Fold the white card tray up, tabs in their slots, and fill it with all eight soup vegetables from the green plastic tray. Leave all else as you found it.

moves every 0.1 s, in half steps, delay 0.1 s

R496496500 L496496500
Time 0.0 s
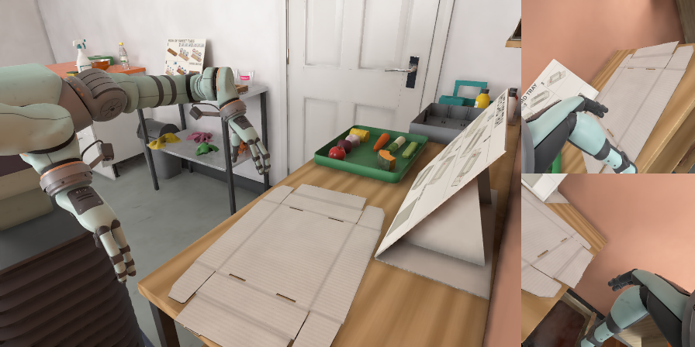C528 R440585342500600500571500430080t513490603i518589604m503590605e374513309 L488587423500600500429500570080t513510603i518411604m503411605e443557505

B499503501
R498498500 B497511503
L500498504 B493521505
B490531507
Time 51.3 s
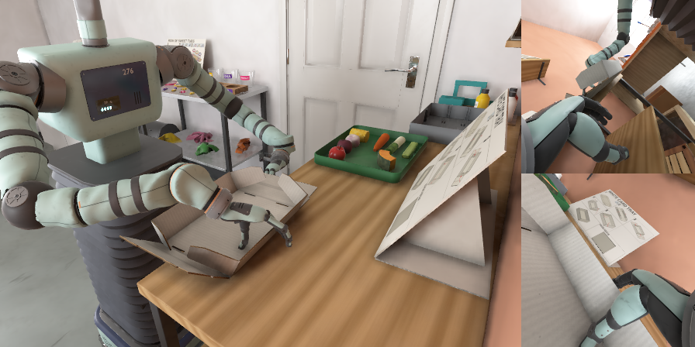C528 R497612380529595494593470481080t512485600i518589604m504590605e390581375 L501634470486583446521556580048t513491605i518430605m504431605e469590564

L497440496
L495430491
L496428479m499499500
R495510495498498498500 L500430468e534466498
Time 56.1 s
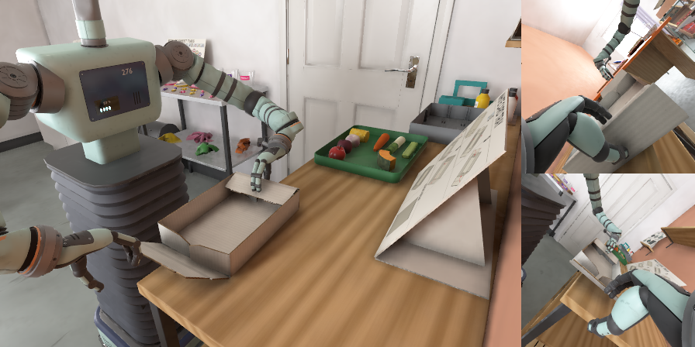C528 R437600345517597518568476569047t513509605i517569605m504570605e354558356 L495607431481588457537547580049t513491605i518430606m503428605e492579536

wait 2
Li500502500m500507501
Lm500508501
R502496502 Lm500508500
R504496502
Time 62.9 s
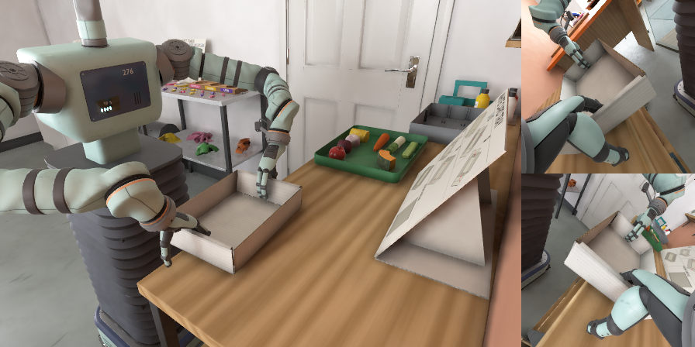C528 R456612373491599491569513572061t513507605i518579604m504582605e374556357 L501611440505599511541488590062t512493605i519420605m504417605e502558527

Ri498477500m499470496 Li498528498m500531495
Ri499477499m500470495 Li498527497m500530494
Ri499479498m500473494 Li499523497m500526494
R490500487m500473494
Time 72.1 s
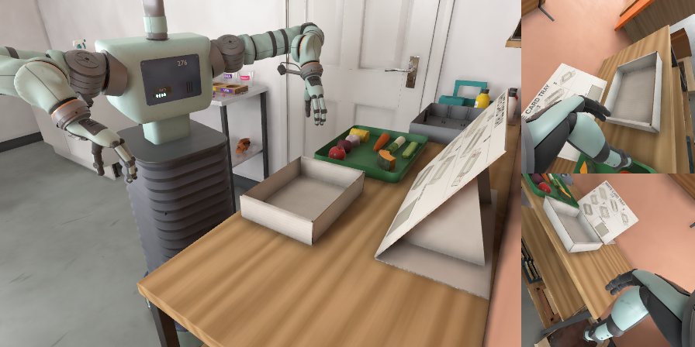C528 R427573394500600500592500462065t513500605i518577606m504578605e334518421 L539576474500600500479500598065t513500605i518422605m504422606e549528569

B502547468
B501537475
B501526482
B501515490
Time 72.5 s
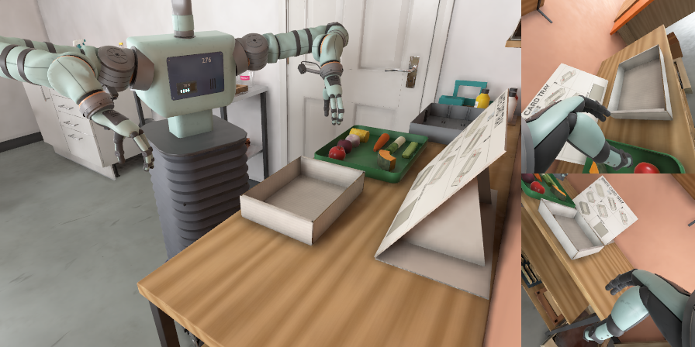C528 R431573404500600500589500454065t513500605i518577606m504578605e340518438 L549576475500600500487500599065t513500605i518422605m504422606e566528568

hold
L494496497
hold
hold
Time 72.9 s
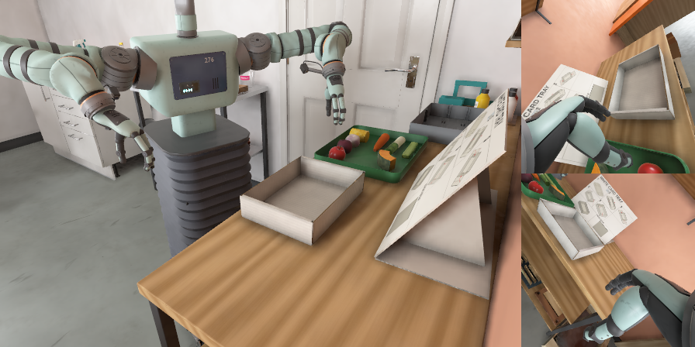C528 R430574403500600500589500454065t513500605i518577606m504578605e341518439 L548576474500600500487500599065t513500605i518422605m504422606e568528568

hold
hold
hold
hold
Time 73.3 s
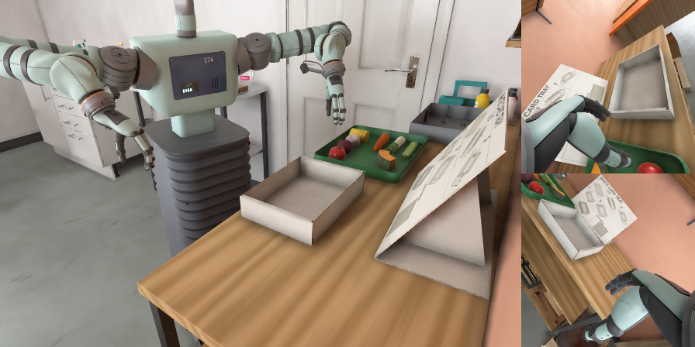C528 R430573404500600500589500454065t513500605i518577606m504578605e341518439 L549576474500600500487500599065t513500605i518422605m504422606e568528568

hold
L505490513500484500500t500503500i500497500m500497500
L513486526500468500500
L518492532500464500500
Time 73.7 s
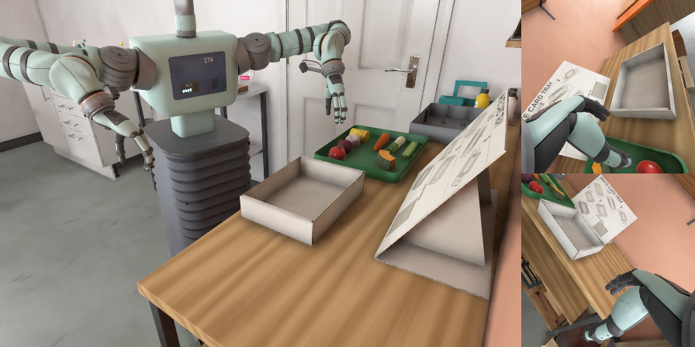C528 R430573404500600500589500454065t513500605i518577606m504578605e341518439 L550574476500600500475500597070t513502605i518419605m504419606e567526570

L518502534500464500500t500501500
L516512532500464500500
L515518526500464498500
L512522522500464498500
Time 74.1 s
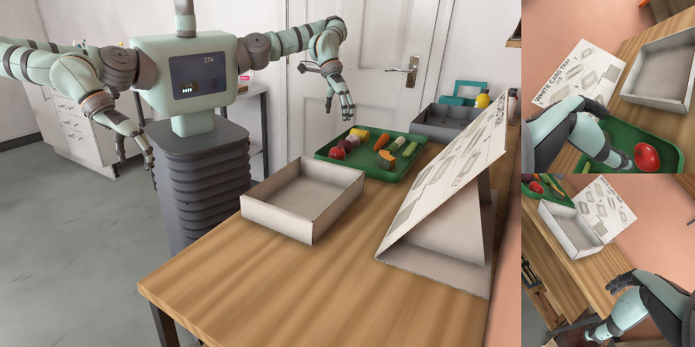C528 R430573404500600500589500454065t513500605i518577606m504578605e341518439 L554577483500600500450500586071t513503605i518419605m504419606e565524574

L510528519500464500500
L506532515500464500500
L503530508500466500500
L502516504500480500500
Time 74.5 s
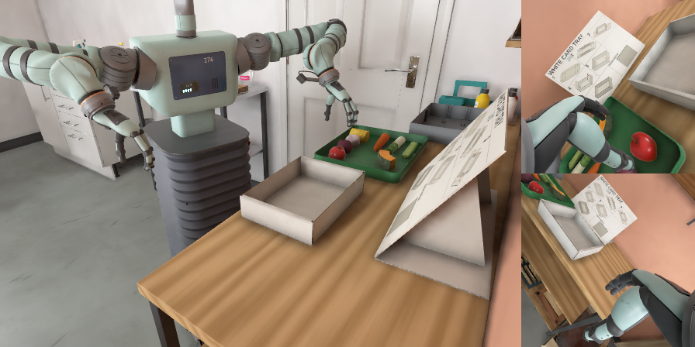C528 R430573404500600500589500454065t513500605i518577606m504578605e341518439 L556584486500600500428500570071t513503605i518419605m504419606e567528571

L500502502
hold
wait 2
L500498502
L500500500500498500500
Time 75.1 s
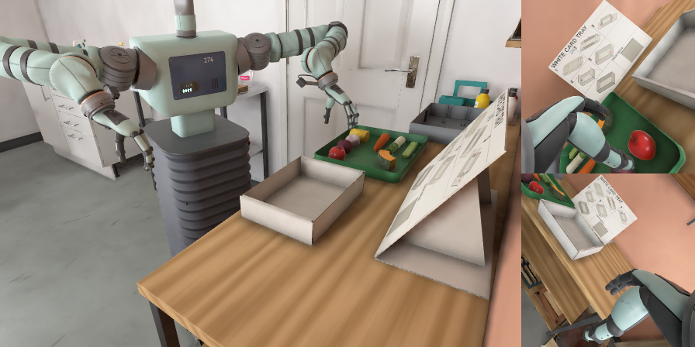C528 R430573404500600500589500454065t513500605i518577606m504578605e341518439 L556585486500600500427500568071t513503605i518419605m504419606e567529571

L500500500
hold
hold
hold
Re500504498 Le502522502
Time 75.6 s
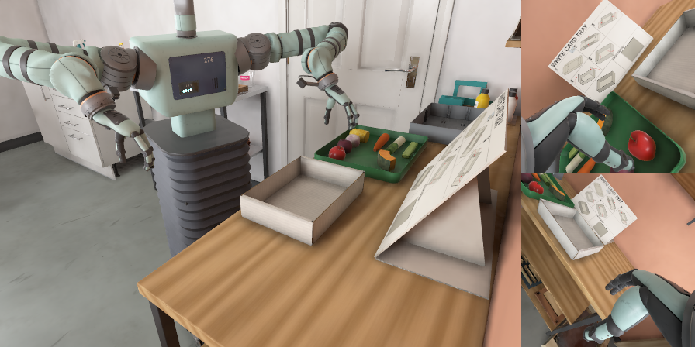C528 R430573404500600500589500454065t513500605i518577606m504578605e341518439 L556585486500600500426500567071t513503605i518419605m504419606e567529570

Le503546506
Le502562504
Le500574502
Le496586500
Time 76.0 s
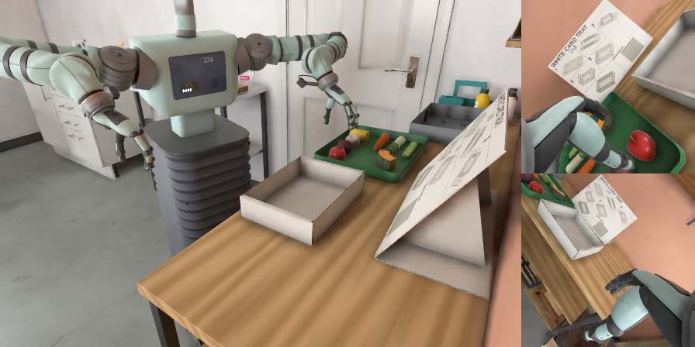C528 R430573404500600500589500454065t513500605i518577606m504578605e341519439 L556585486500600500426500567071t513503605i518419605m504419606e567541571

Le491596493
Le484604486
Le474608479
Le465610470
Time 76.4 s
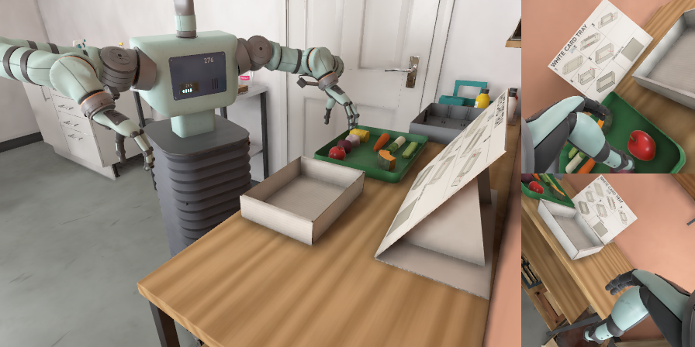C528 R430573404500600500589500454065t513500605i518577606m504578605e341519439 L556585486499600500426500567071t513503605i518419605m504419606e564563569

Le456608461
Le462580465
hold
hold
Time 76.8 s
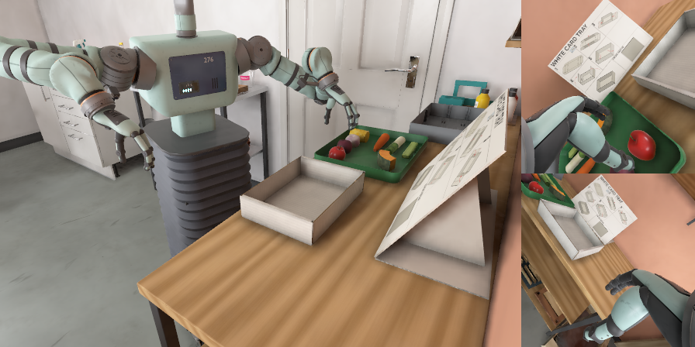C528 R430573404500600500589500454065t513500605i518577606m504578605e341518439 L556585486499600500426500567071t513503605i518419605m504419606e557580563

hold
L498542500
L496586500e440578517
L496594500
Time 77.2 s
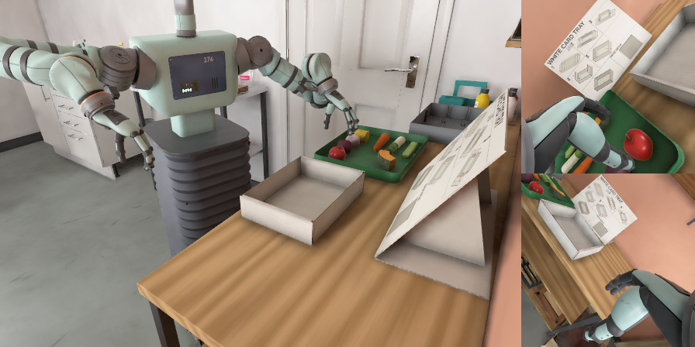C528 R430573404500600500589500454065t513500605i518577606m504578605e341519439 L556595485500600500426500567071t513503605i518419605m504419606e550588565

L498582502
L500558502
L500536502
L500518502
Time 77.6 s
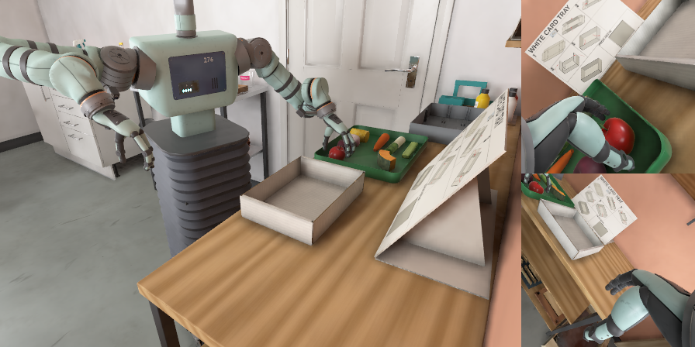C528 R430573404500600500589500454065t513500605i518577606m504578605e341519439 L556609485500600500426500567071t513503605i518419605m504419606e543594570

L498508502
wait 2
Lt500498500i500502500m500502500
Lt500495500i500505500m500504500
Lm500505500
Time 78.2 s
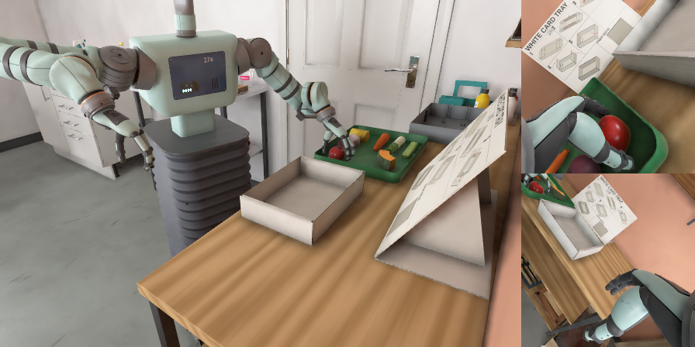C528 R430573404500600500589500454065t513500605i518577606m504578605e341519439 L555610485500600500426500567069t513502605i518420605m504420605e543594570

Lt500496500i500504500m500505500
Lt500496500i500505500m500505500
Lt500496500i500505500m500505500
Lt500496500i500505500m500505500
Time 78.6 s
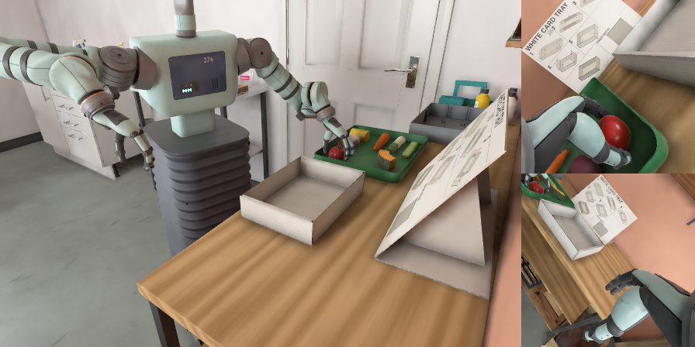C528 R430573404500600500589500454065t513500605i518577606m504578605e341519439 L556610485500600500426500567057t513496605i518426605m504426605e543594570

Lt500496500i500505500m500505500
Lt500496500i500505500m500505500
Lt500501500i500505500m500505500
Lt500498500i500501500m500501500
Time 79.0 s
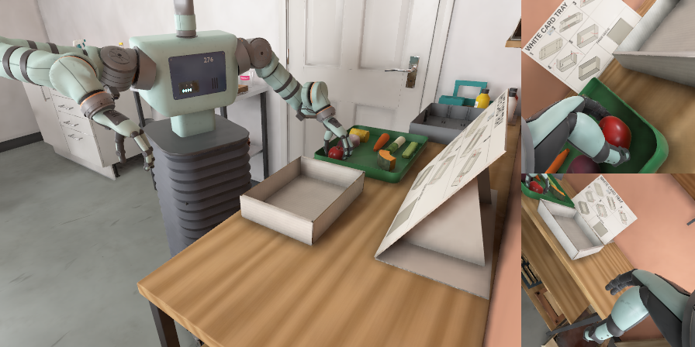C528 R430573404500600500589500454065t513500605i518577606m504578605e341519439 L556610485500600500426500567050t513494605i518431605m504431606e543594570

Lt500493500i500502500
Lt500487499i500504499m500501499
Li500505499m500503499
L500494502t501488499i500507499m500506499
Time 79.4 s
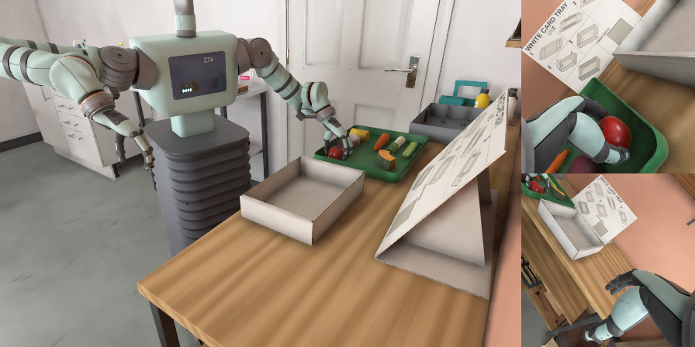C528 R430573404500600500589500454065t513500605i518577606m504578605e341519439 L556610485500600500426500567047t513492605i518432605m504431605e543594570

L500484502i500508499
L500468502m500506499
L500446502
L500430502
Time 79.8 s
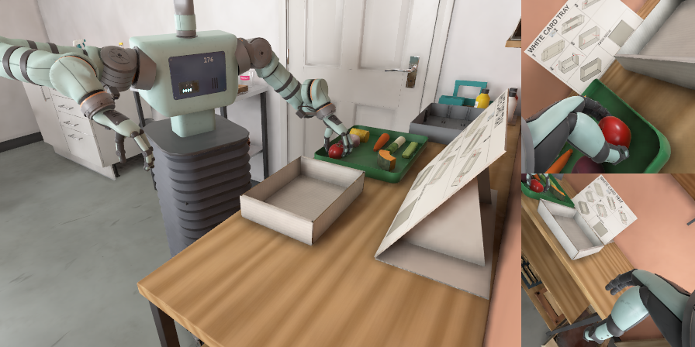C528 R430573404500600500589500454065t513500605i518577606m504578605e341519439 L556606485500600500426500567046t513491604i518433605m504432605e545593568

L500450502
hold
hold
hold
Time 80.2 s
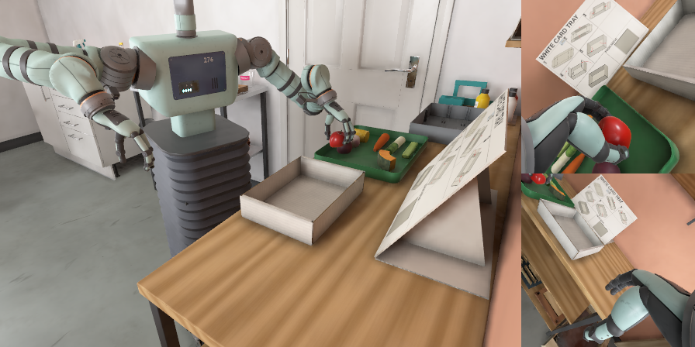C528 R430573404500600500589500454065t513500605i518577606m504578605e341519439 L556598485500600500426500567046t513491604i518433605m504432605e548590566

L482476468
L464454431500502500500
L456456414e514482385
L452470410500502500500
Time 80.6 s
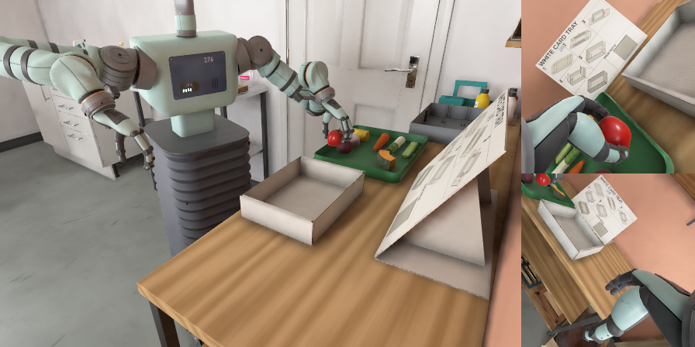C528 R430573404500600500589500454065t513500605i518577606m504578605e341519439 L551592476500600500427500568046t513491605i518433605m504432605e551587549

L450478409
L452482410498502500500
L452484410
L450488409e461488407
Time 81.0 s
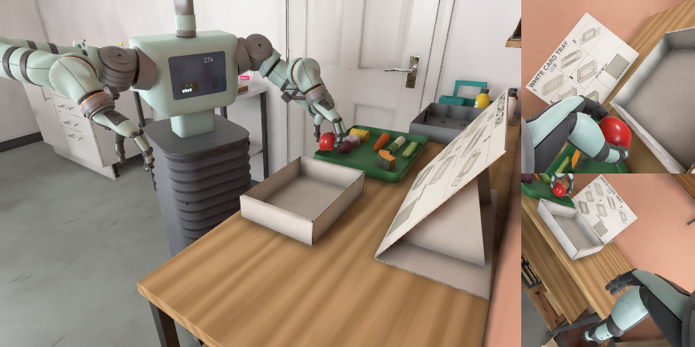C528 R430573404500600500589500454065t513500605i518577606m504578605e341518439 L541588455500600501427500569046t513491605i518433605m504432605e548583526

L451492407498502502500
L451496407
L452498410498502500500
L452498410
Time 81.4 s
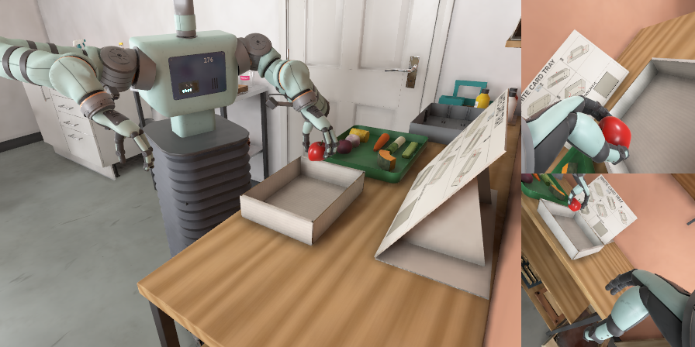C528 R430573404500600500589500454065t513500605i518577606m504578605e341518439 L530587433500600501428499569046t513491605i518433605m504432605e539578507

L454502410498502500500
L454506410
L454514410496502502500
L459522419
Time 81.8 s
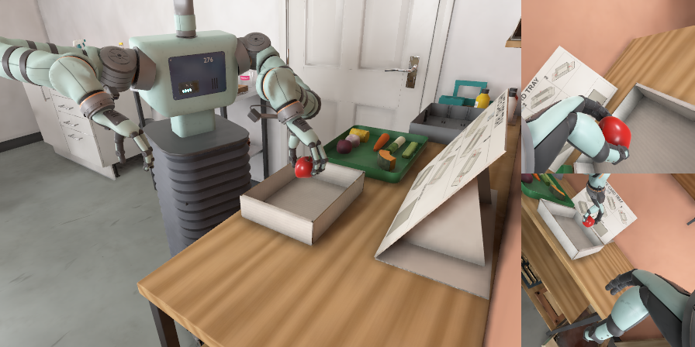C528 R430573404500600500589500454065t513500605i518577606m504578605e341518439 L519589413500600501428499570046t513491605i518433605m504432605e528568493

L475534453
L494546485498502500500
L500554498
L500554496t500488499i499506500m500505500
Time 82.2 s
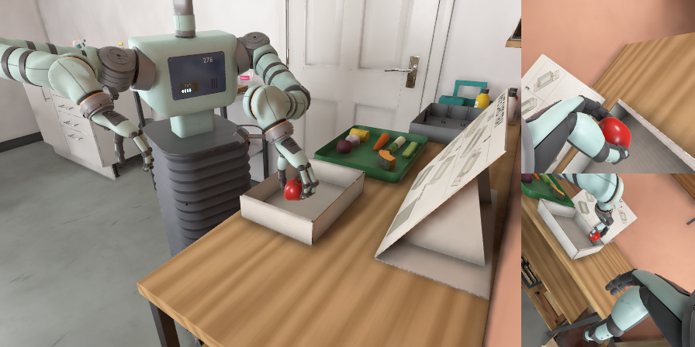C528 R430573404500600500589500454065t513500605i518577606m504578605e341518439 L515598403500600501429500570045t513491604i518434605m504432605e523568490

L498550496
L498542500
L500530502
L502516502t500491499i500504499m500504499e502500500
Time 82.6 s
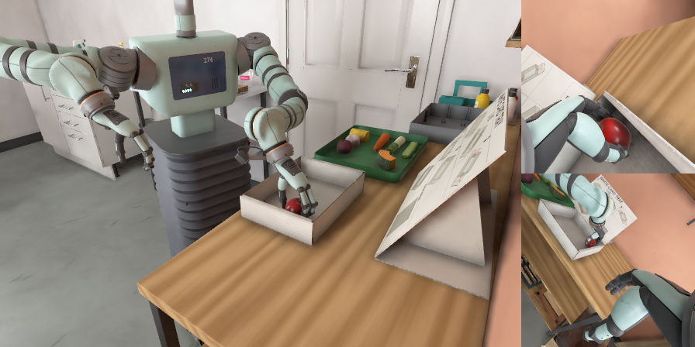C528 R430573404500600500589500454065t513500605i518577606m504578605e341518439 L515608402500600501429500571044t513490605i518435605m504432606e521570490

L502506504t500497500i500501500m500501500e504496498
Lt500501500i500499500m500499500e500498500
Lt500501500i500499500m500499500
Lt500502500i500498500m500498500
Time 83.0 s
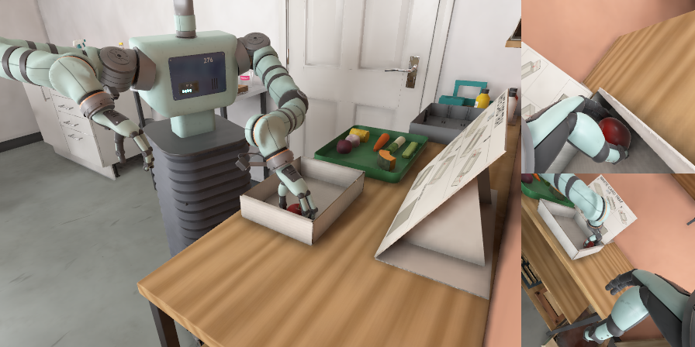C528 R430573404500600500589500454065t513500605i518577606m504578605e341518439 L515610402500600500429500571047t513492605i518433605m503431606e521570490

Lt500502500i500498500m500497500
Lt500505500i500493500m500494500
hold
Lt500502500
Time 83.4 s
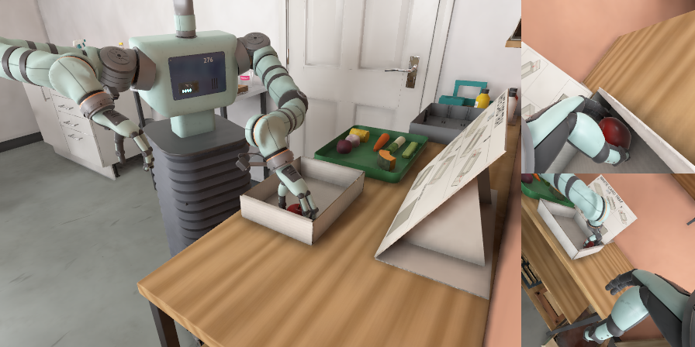C528 R430573404500600500589500454065t513500605i518577606m504578605e341519439 L515610402500600500429500571055t513495605i518429605m503427606e521570490

hold
hold
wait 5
L502474504
L502450504
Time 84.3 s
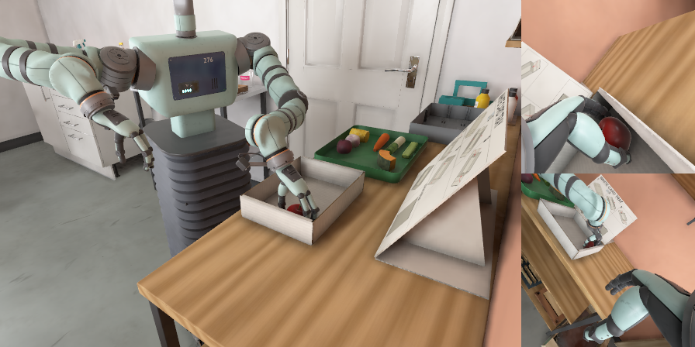C528 R430573404500600500589500454065t513500605i518577606m504578605e341519439 L515608402500600500429500571058t513496605i518426605m503425606e522570490

L500430504
L505420507500498500500
L530430532500490500500
L558448557500482500500e543508527
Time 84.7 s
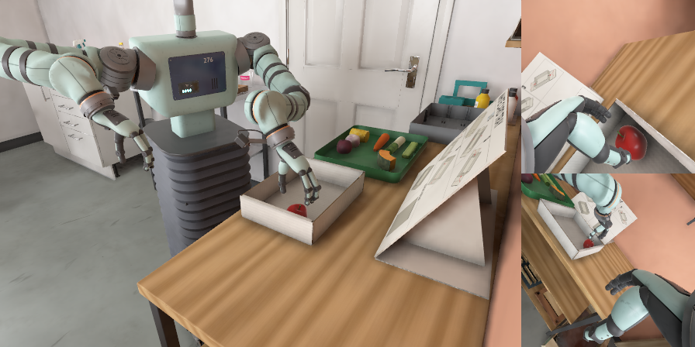C528 R430573404500600500589500454065t513500605i518577606m504578605e341518439 L517593404500600500427500568058t513496605i518426605m503425606e525567490

L572466571500476500500e548520536
L578476576500474500500e541526541
L578482576500476500500e537528543
L578486576502476500500
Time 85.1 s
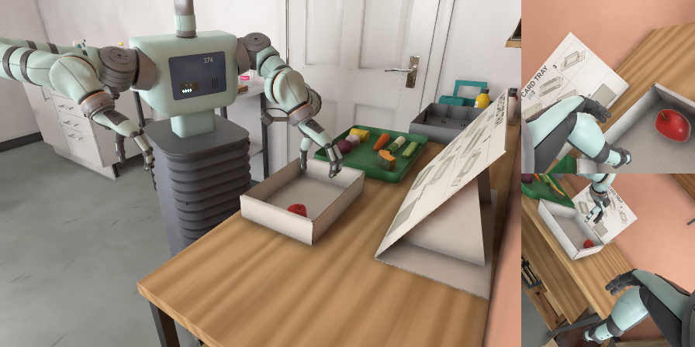C528 R430573404500600500589500454065t513500605i518577606m504578605e341518439 L534587420500600499416500555058t513496605i518426605m503425606e535572500

L578490576502474498500
L578492576502474498500
L579494578502476500500e525524545
L579494578502476500500e527520546
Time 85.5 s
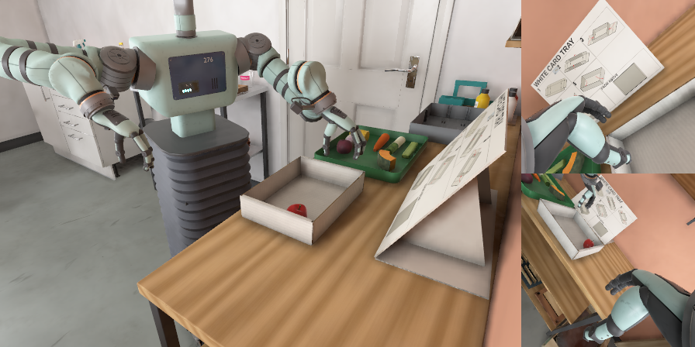C528 R430573404500600500589500454065t513500605i518577606m504578605e341518439 L551586436500600499408500538058t513496605i518426605m503425606e540579510

L577496578502476500500e521518543
L578498576502476500500e517518542
L578498576500474498500e519514543
L579498578500474498500e521510545
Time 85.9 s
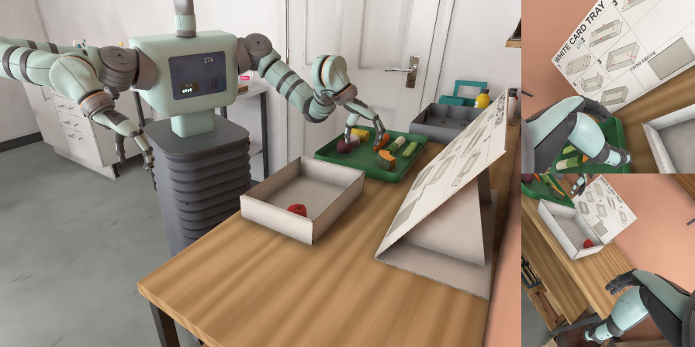C528 R430573404500600500589500454065t513500605i518577606m504578605e341518439 L568585452500600499402500521058t513496605i518426605m503425606e545583520

L577500578502476500500e523506545
L577502578502476500500e527500548
L578504576500476498500e530494552
L570506569500478498500e528490552
